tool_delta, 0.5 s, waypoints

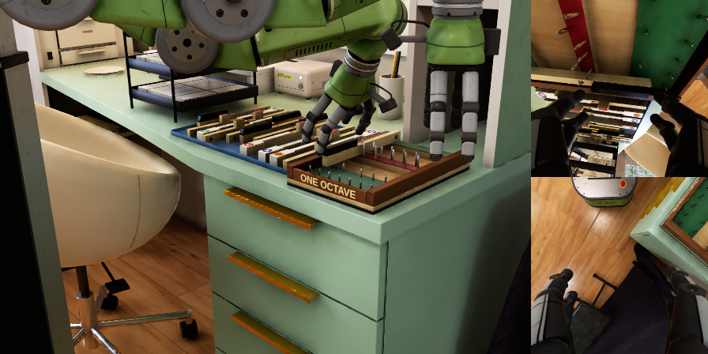R 232 231 765, 0 100 0, 19 0 98, 126, tips 18 -74 147, 18 74 147, -18 74 147, -18 -74 147. L 121 325 1100, -23 89 40, -73 12 -68, 96, tips 18 56 146, 18 -56 147, -18 -56 146, -18 56 146. Base. Camera 407, -1 35 94, 100 3 0

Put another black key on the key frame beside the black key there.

R500500500500500500500 L413484512501500501499t500500500i500500500m500500500r500500500 B500500500
